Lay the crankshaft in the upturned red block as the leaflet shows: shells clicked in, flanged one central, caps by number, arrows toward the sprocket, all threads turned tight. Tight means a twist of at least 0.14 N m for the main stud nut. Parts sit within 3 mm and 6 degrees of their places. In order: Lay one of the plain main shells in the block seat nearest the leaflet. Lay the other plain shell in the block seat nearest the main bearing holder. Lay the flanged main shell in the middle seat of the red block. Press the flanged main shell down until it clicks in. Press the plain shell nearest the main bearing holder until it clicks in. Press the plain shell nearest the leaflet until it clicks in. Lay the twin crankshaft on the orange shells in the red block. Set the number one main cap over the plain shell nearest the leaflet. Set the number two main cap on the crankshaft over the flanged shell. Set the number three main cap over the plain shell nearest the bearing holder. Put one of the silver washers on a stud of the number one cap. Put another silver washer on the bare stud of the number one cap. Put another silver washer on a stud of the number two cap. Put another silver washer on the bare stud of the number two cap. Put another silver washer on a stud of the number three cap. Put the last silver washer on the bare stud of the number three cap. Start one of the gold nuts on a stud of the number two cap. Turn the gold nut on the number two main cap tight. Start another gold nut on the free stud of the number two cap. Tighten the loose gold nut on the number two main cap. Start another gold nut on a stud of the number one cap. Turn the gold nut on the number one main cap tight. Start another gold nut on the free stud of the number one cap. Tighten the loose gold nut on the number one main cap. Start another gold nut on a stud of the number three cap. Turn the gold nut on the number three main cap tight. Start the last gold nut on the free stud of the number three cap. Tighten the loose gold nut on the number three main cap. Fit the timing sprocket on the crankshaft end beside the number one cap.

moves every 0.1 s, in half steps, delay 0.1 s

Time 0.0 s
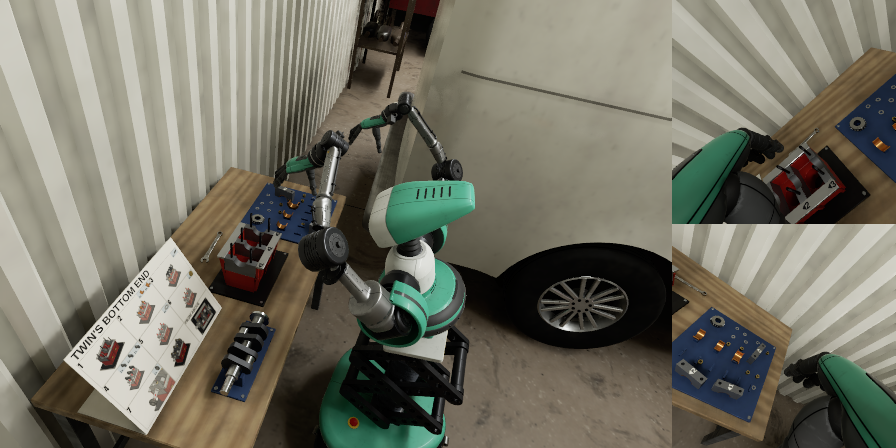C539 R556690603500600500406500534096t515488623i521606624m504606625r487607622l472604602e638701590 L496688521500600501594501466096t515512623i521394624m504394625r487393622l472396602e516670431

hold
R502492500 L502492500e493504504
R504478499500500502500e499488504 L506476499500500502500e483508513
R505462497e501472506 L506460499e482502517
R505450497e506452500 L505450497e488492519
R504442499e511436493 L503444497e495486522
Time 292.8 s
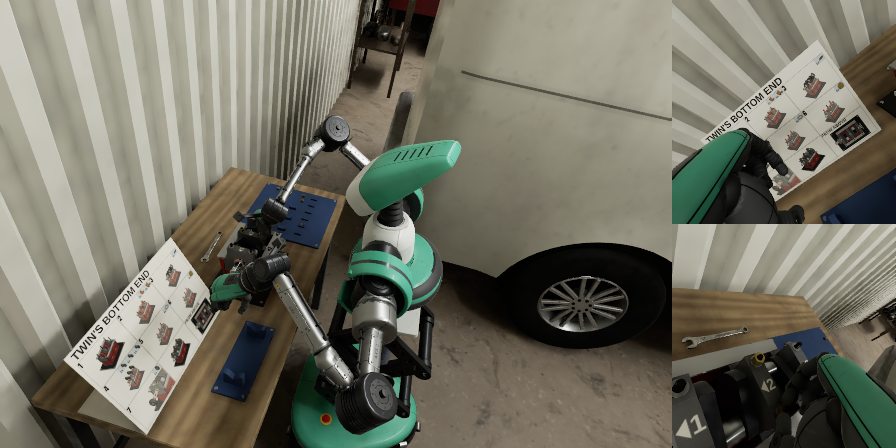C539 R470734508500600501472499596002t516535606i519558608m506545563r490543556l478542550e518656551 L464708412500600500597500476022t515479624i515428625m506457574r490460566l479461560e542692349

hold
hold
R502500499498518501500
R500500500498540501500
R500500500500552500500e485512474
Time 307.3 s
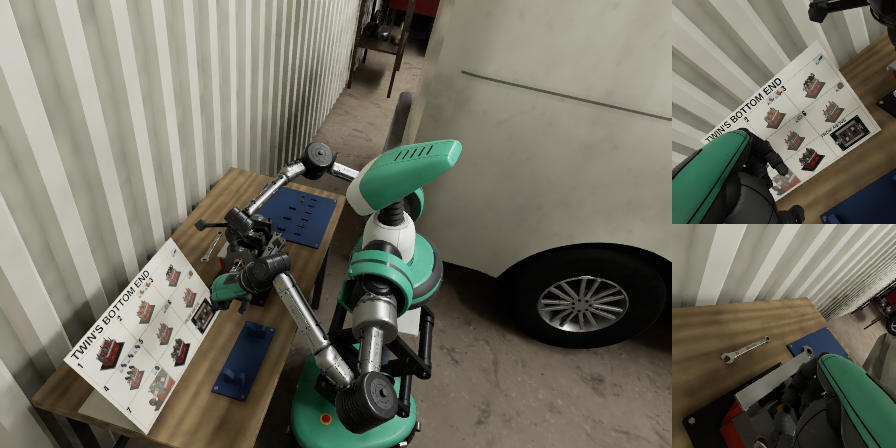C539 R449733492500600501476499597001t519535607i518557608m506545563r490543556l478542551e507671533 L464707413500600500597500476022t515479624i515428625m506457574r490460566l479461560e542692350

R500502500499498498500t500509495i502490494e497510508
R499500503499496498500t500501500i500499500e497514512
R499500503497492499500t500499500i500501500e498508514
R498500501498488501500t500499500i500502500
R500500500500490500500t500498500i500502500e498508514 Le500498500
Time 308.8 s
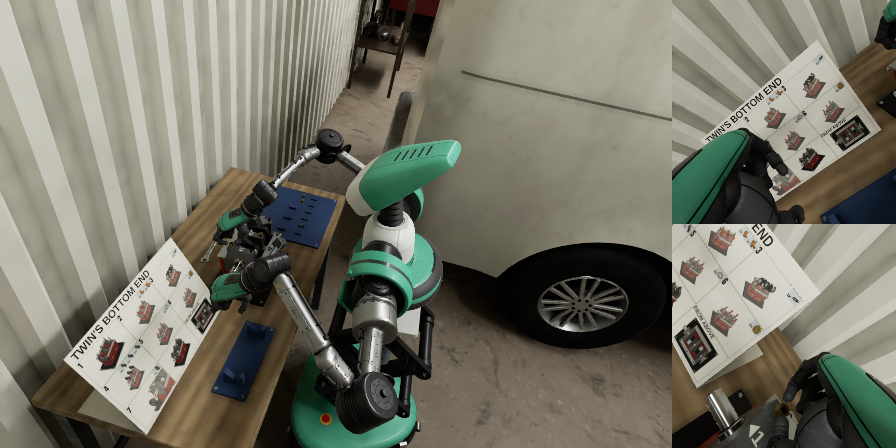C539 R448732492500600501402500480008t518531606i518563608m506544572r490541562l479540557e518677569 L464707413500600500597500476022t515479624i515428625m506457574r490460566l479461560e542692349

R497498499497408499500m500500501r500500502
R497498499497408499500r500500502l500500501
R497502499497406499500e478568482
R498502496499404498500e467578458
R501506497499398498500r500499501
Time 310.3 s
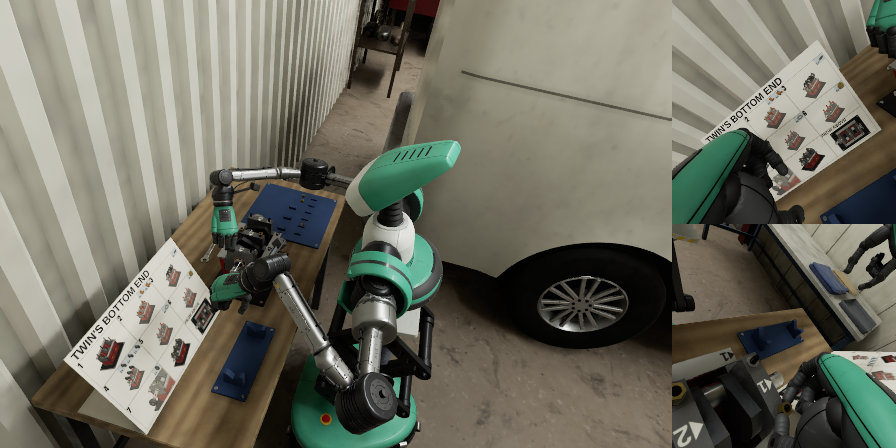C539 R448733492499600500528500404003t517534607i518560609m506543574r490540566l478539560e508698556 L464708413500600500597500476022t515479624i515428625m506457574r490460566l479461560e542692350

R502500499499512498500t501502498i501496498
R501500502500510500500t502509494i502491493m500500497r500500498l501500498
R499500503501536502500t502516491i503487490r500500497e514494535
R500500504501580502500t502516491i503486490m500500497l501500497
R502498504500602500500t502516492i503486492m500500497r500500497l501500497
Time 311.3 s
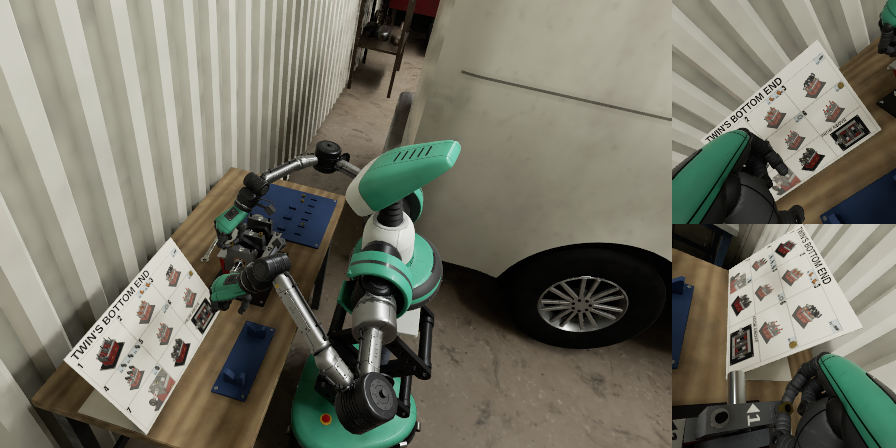C539 R448734492500600500421500439000t517535605i519557607m507544567r490540560l479539554e519691574 L464708413500600500597500476022t515479624i515428625m506457574r490460566l479461560e542692349

R503498501501602502500
R503498501501608502500e466472443
R503498501503614501500m500501498r500501499l500501499
R503498501502618499500e456484406
R503498501502620499500
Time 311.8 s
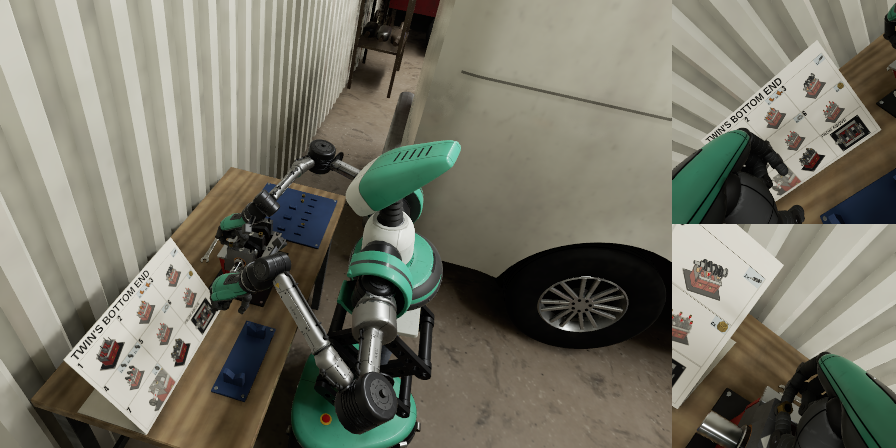C539 R449734492500600499406500534000t517535606i519557607m507544564r490541557l479540552e513685564 L464707413500600500597500476022t515479624i515428625m506457574r490460566l479461560e542692350

R504498500504620498500r499501499l500501499e469470388
R502498499504618498500e479466386
R502496499504592500500
R503496501503544501500m500501500r500501499l500501499
R503498501500512500500
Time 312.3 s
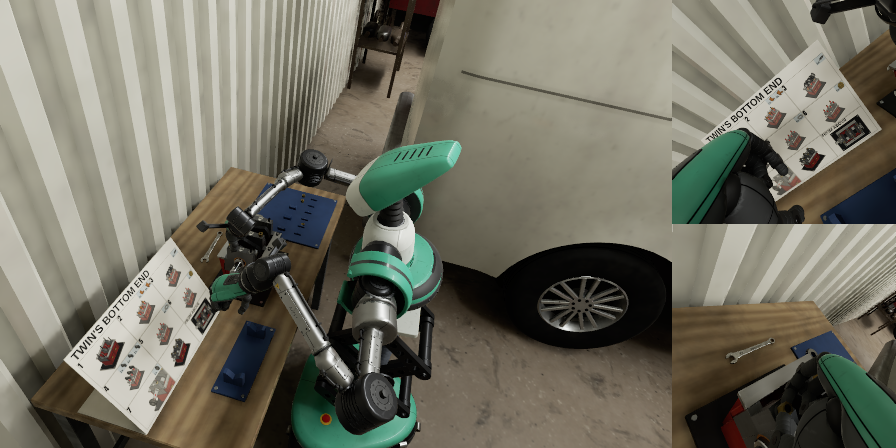C539 R449734492500600500475500597000t517535606i519557607m507545563r490542556l478541551e505681537 L464708412500600500597500476022t515479624i515428625m506457574r490460566l479461560e542692350

hold
hold
R501496502499496498500t501508496i501492496
R499496503499494498500t499500500i500499500
R499494503499492498500t500499500i500501500e502488504
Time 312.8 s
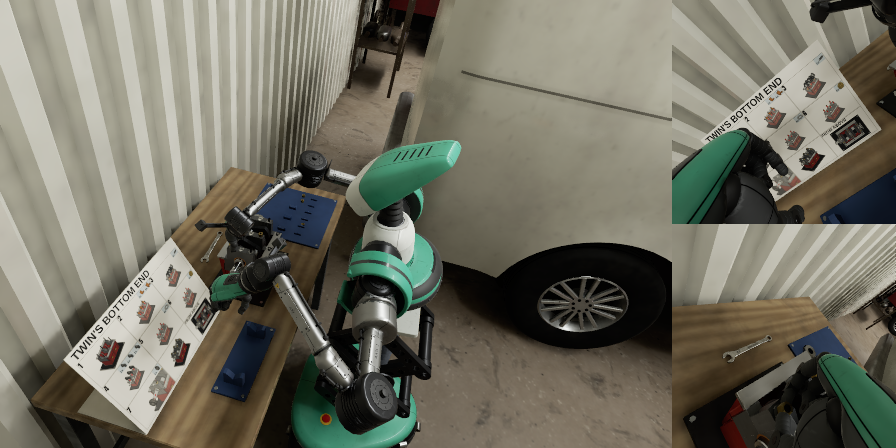C539 R449734492500600500475500597002t517534606i519557608m507545563r490543556l478542551e505681536 L464708412500600500597500476022t515479624i515428625m506457574r490460566l479461560e542692349

R501496502500488500500t500499499i500502499e506478508
R501498502500486500500t500498499i500502499
R499496503500480500500t500498499i500502499e506480513
R499496503500444500500t500496500i500503500
R498492501500404500500t500497500i500502500
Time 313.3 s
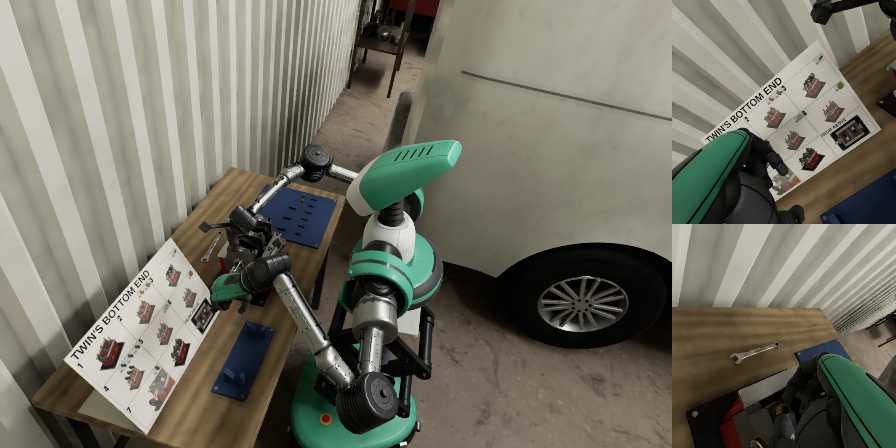C539 R449733492501600500463500593006t517532606i519560607m507545563r490543556l478542551e506677539 L464708413500600500597500476022t515479624i515428625m506457574r490460566l479461560e542692349

R499492503499386498500
R498494501497384499500t500501500i499502500m500499505r500499502l500499501
R497498499498382501500t500502500m500499506r500498506l501498505
R499500498498384501500m500500506r500499505l501498504e542520589
R499498498498390501500m500500506r500499503l501498504
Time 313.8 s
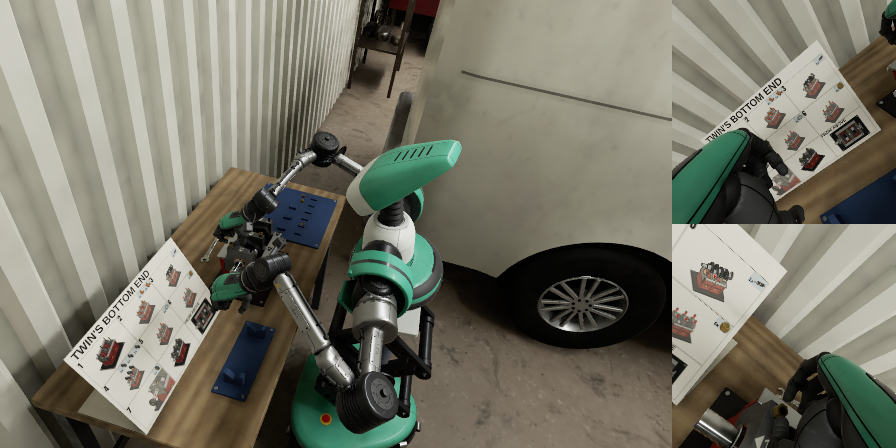C539 R448732493500600501402500518009t517530606i518563607m507544567r490541558l478541552e514677563 L464707413500600500597500476022t515479624i515428625m506457574r490460566l479461560e542692349

R499498498498398501500m500499505r500499505l500499505
R497500499497402499500
R497500499497404499500m500499502r500500504
R497500499497406499500
R498500496497404499500e476562474
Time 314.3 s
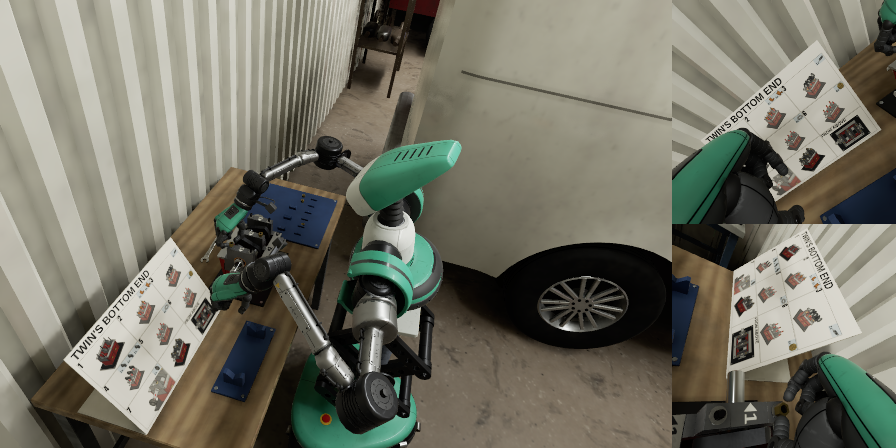C539 R448732492499600502436501423008t517531606i518563607m507543574r490540565l478539559e519686574 L464707413500600500597500476022t515479624i515428625m506457574r490460566l479461560e542692349

R500502496499402498500l501500500
R501506497500396500500
R501508497500390500500
R501506497499418498500
R501502497499464498500e487494464
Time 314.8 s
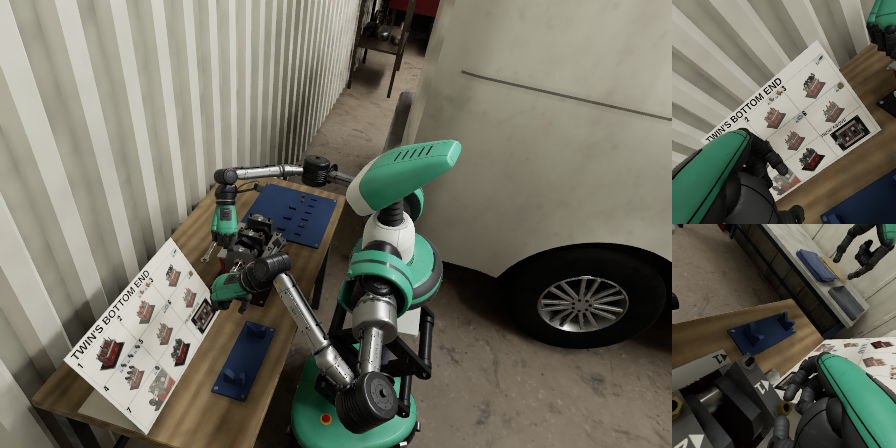C539 R448733492499600500525500403008t517531606i518563607m507543574r490540566l479539559e510697559 L464707413500600500597500476022t515479624i515428625m506457574r490460566l479461560e542692349

hold
hold
hold
hold
R499502498500504500500t500504500i500497500
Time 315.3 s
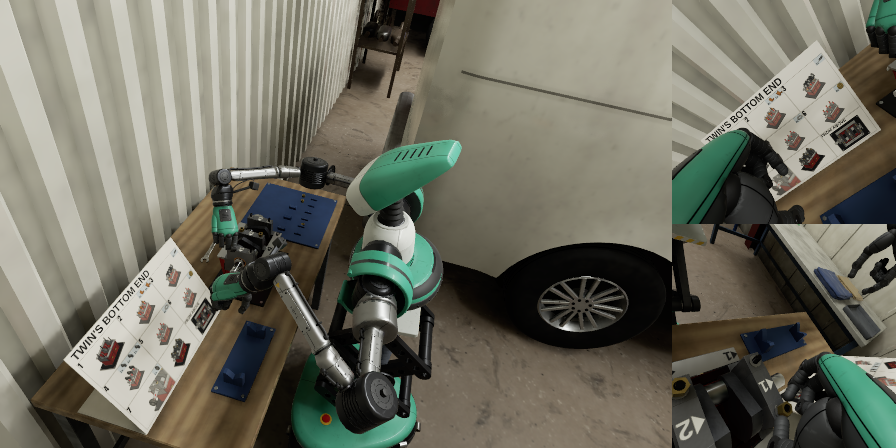C539 R448733492499600500532500405008t517531606i518563607m507543574r490540566l479539559e508696555 L464707413500600500597500476022t515479624i515428625m506457574r490460566l479461560e542692349

R501504497500506500500t500505500i500495500
R502502499500510500500
R502500499500512500500t500498500i500495500
R500500500500512500500i501495500
R500500500500520500500t501501499i500498499
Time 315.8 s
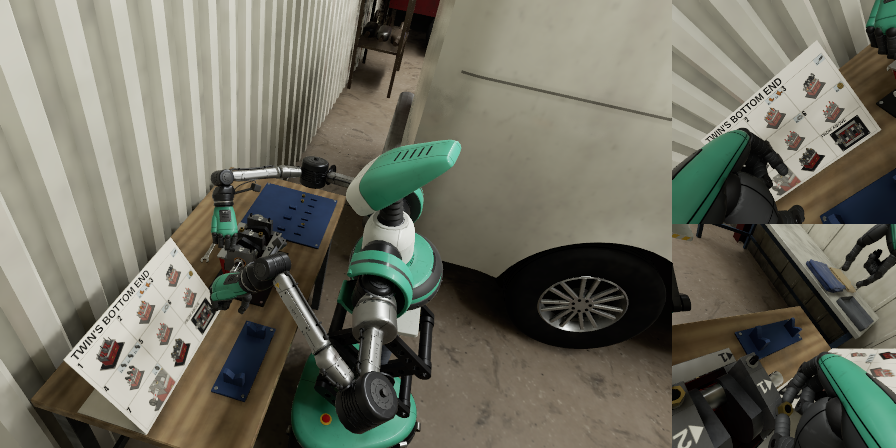C539 R448734491500600500526500403003t517533606i518559608m507543574r490540566l479539559e509697557 L464707413500600500597500476022t515479624i515428625m506457574r490460566l479461560e542692349

R499500503500556500500t502509496i502493495m500500498r500500498l500501498
R500500504500594500500t502515493i502488492m500500497r500500497l500500497e539486579
R502498504498604501500t502516492i503487492m500500497l501500497
R503498501499598503500t502516492i501486492m500500497r500500497l501500497
R503498501499594503500i498486492m500500497r500500497
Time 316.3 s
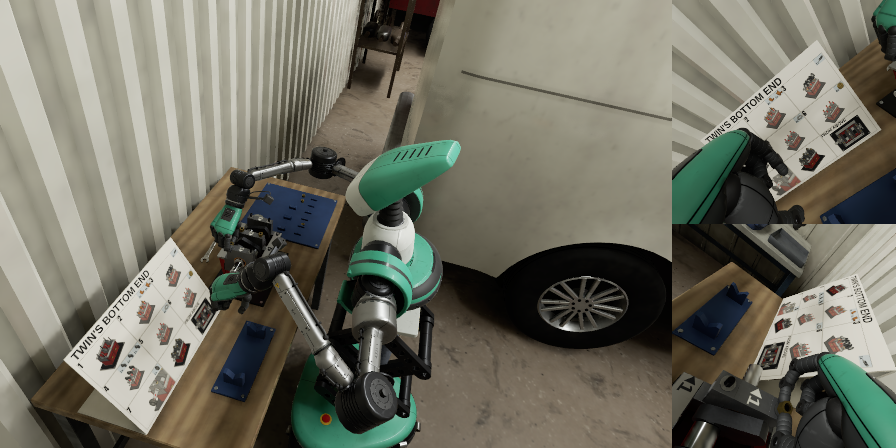C539 R448734492500600501466501406000t516535605i523556607m507543571r490540563l479539557e516695570 L464708413500600500597500476022t515479624i515428625m506457574r490460566l479461560e542692349

R503498501498594501500m500500497l500500498
R503498501500594500500m500500497r500500497l500500498
R502498499500600500500
R502498499500606500500t504515492i502485491m500500497r500501497l500501498
R502498499503610501500
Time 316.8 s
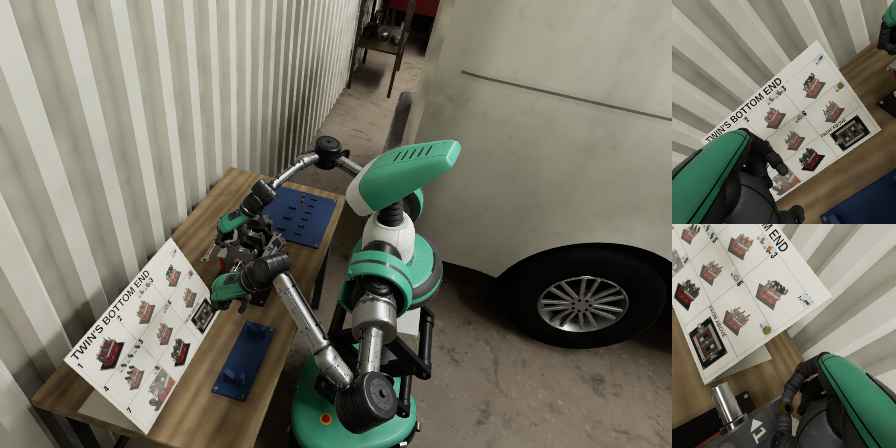C539 R448734492500600499402500479000t516535605i520557607m507543567r490540559l479539553e518685572 L464707413500600500597500476022t515479624i515428625m506457574r490460566l479461560e542692349

R502498499503614501500e458478416
R502498499503618501500m500501498r499501499l500501499
R502498499502620499500e461496394
R504498498502618499500e469488388
R502498499504616498500m500501499r500501499l500501499
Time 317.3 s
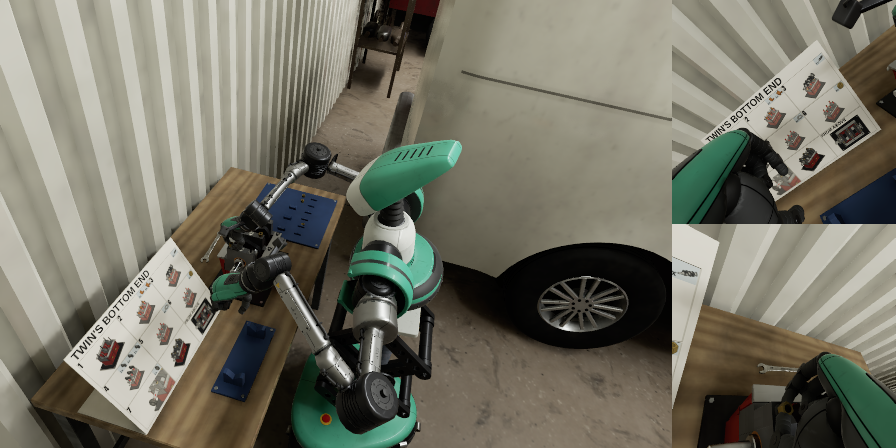C539 R449734492499600499435501576000t517535606i519557607m507544563r490542557l478541552e508682551 L464707413500600500597500476022t515479624i515428625m506457574r490460566l479461560e542692349

R502498499504580498500e486508425
R502498499
R502498499501506497500
hold
hold
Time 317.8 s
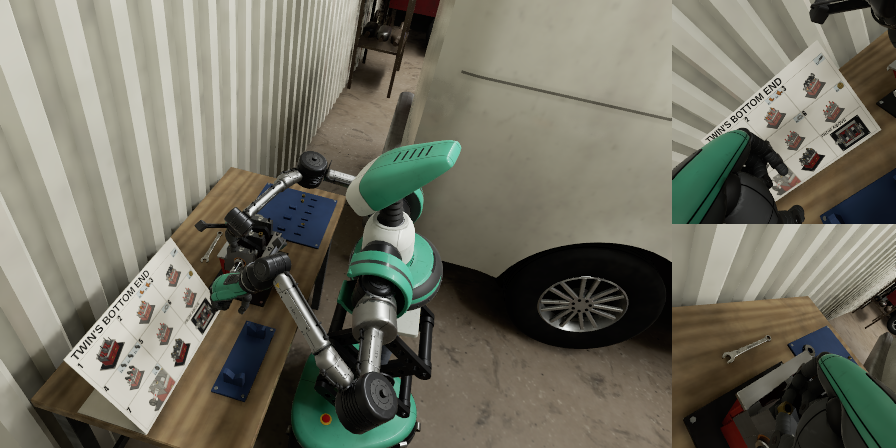C539 R450734492500600500476500597001t517535606i519556607m507545563r490542556l478542551e505682536 L464707413500600500597500476022t515479624i515428625m506457574r490460566l479461560e542692349

hold
hold
R500498500500498500500t502510495i502491495
R498496501500496500500t500502499i500498499
R498496501500492500500t500499500i500501500e503490505
R498498501500486500500t500499500e505484511
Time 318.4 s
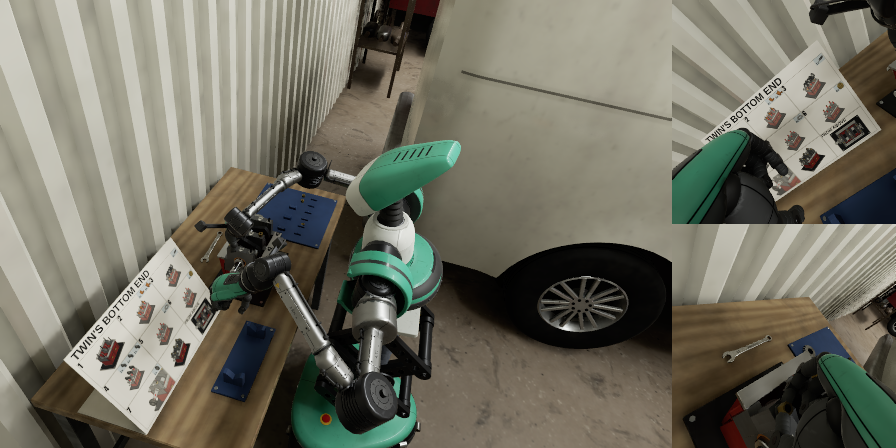C539 R449734492501600500475500597002t517534606i519557608m507545563r490542556l478542551e505682536 L464707413500600500597500476022t515479624i515428625m506457574r490460566l479461560e542692350

R498498501500478500500t500498500i500501499e508476516
R501496502500464500500t500497500i499502499
R499494503499432498500t500496499i499503499e516474557
R498490501499400498500
R501494502500386500500t501500499i500503500m500499503r500499502l500499501
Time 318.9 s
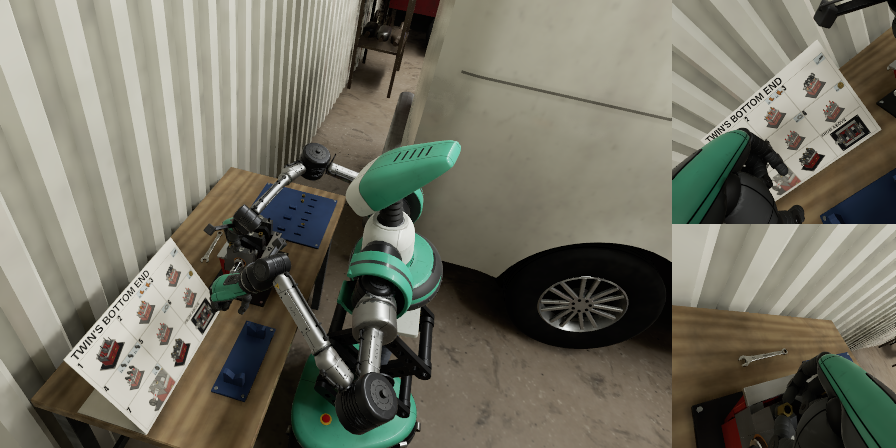C539 R449733492500600500452500588006t517531607i518560607m507545563r490542556l478542551e507676543 L464708412500600500597500476022t515479624i515428625m506457574r490460566l479461560e542692349

R501498502498382501500t501501500m500499507r500497503l501497503
R497500499497382499500i500501501m500498507r500499506l500499504
R497498499497384499500m500499507r500499504l500499503
R499500498498392501500m500500505r500500503l501499505
R499500498498402501500r500500502e521530541
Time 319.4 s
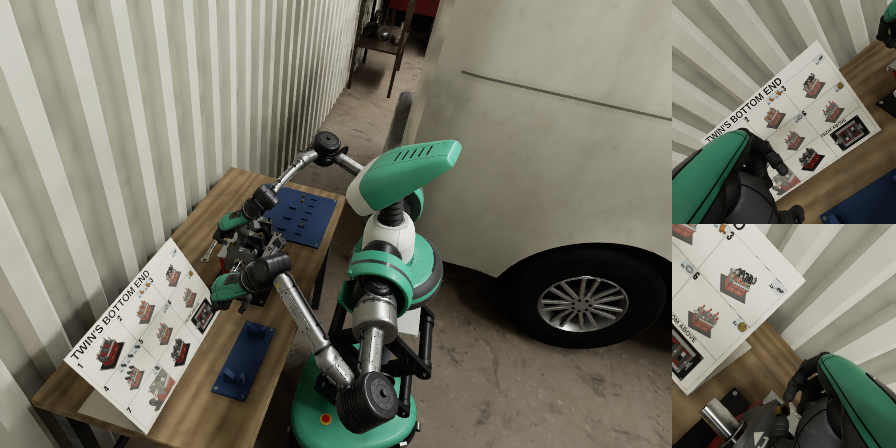C539 R448732492500600501401501489008t518530606i518563608m507543570r490540561l478540555e516679568 L464708413500600500597500476022t515479624i515428625m506457574r490460566l479461560e542692349

R497500499498406501500r500500502l501500504
R497498499497406499500r500500502l500500502
R497500499499404498500r500500502
R496502497499398498500m500500501r500500502e471570463
R500504496497392499500
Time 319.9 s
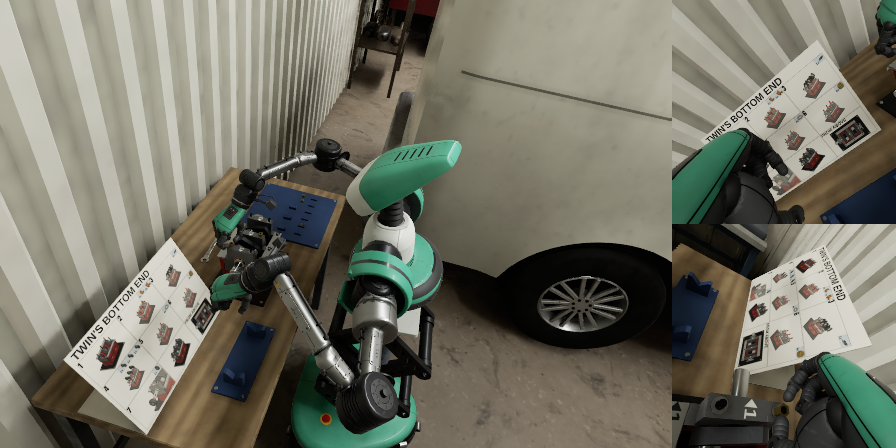C539 R448732492499600502448501415008t518530606i518563608m507543573r490540564l479539559e517689573 L464707413499600500597500476022t515479624i515428625m506457574r490460566l479461560e542692349

R501510497499386498500
R503508496499388498500e454500398
R503504496499426498500e471490425
R502500499500472500500
R503500501
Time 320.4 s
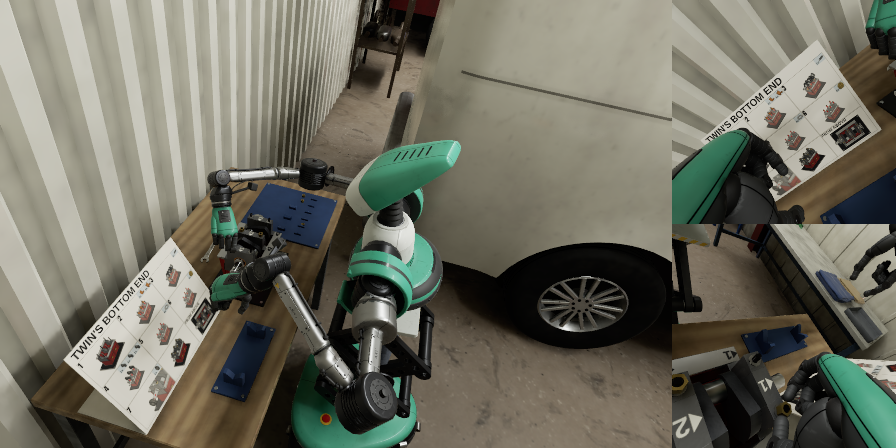C539 R448734491499600499537499407008t518530606i518563608m507543574r490540566l479539559e507697553 L464708412500600500597500476022t515479624i515428625m506457574r490460566l479461560e542692350

hold
Rt500502501i500498500
R500500500502502499500t500505501i501495500
R501500502502506499500
R501498502500510500500t500502500i501495500
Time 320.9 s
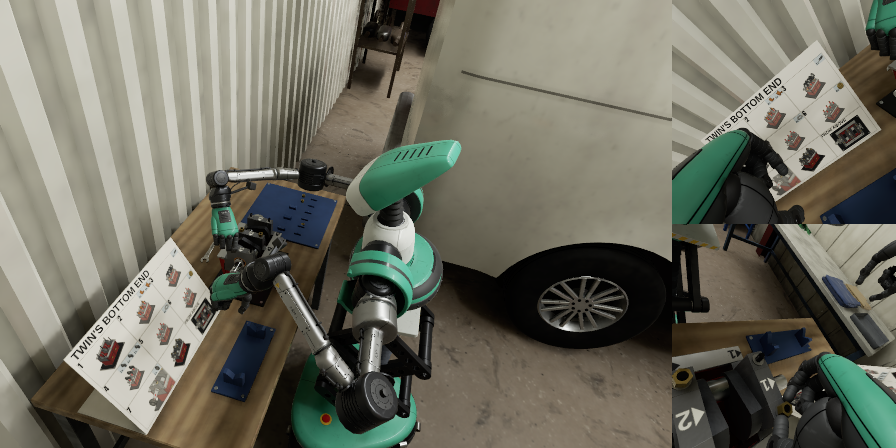C539 R448734491500600500539500408005t518532607i518561608m507543574r490540566l479539559e507697552 L464708413500600500597500476022t515479624i515428625m506457574r490460566l479461560e542692350

R503498501500512500500t500498499i500499499
R501500502500520500500t500504497i500494497m500500499r500500499l500500499
R501500502500534500500t502511494i502489493m500500497r500500497l501500498
R499500503500566500500t502516491i503485491l501501497e528496564
R499498503500596500500m500500497r500500497
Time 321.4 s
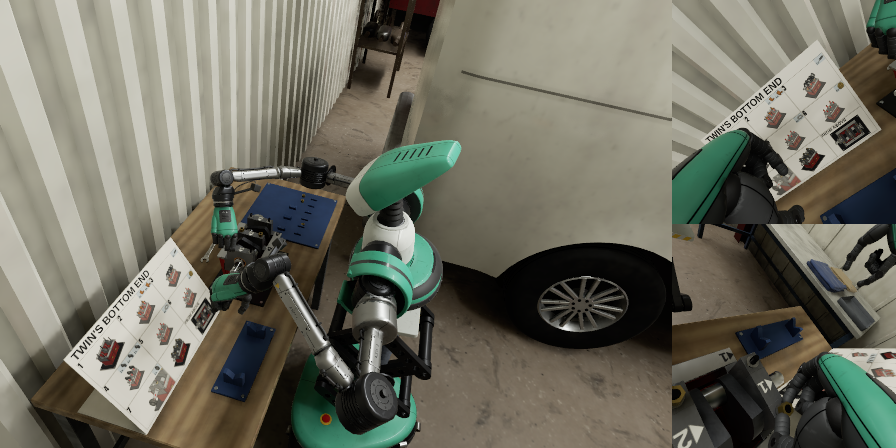C539 R448734491500600500526500403002t517534606i518558607m507543574r490540565l478539559e509697558 L464708412500600500597500476022t515479624i515428625m506457574r490460566l479461560e542692349

R500498504499604503500t502516492i502485492m500500497r500500497l501500497
R500498504499600503500t502515492m500500497l500500498
R502496504498596501500m500500497r500500497l500500498e525458535
R502498504498594501500i503485491m500500497r500501497l500500498
R501498502501594502500
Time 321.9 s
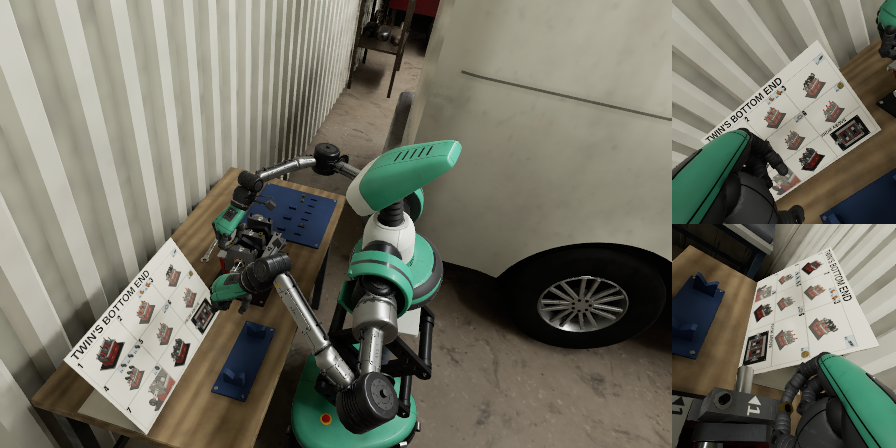C539 R448734492500600501436501423000t517535606i519557608m507544568r490540560l479539555e518691574 L464708412500600500597500476022t515479624i515428625m506457574r490460566l479461560e542692349

R501498502501600502500m500500497r500501498l500501498
R504498503501604502500
R503498501501610502500
R503498501500616500500m500501498r500501499l500501499
R503498501502618499500e458488407
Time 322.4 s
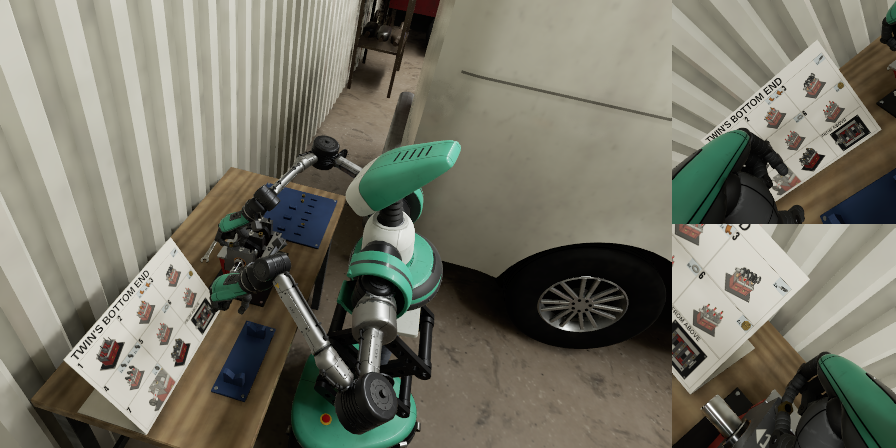C539 R448734492500600500400500507000t518535606i518557608m507544565r490541557l478540552e514683567 L464708413500600500597500476022t515479624i515428625m506457574r490460566l479461560e542692349

R503498501502618499500
R503498501504618500500r499501499l500501499e469494393
R503498501502616499500e476496394
R503498501502582499500
R503498501502534499500
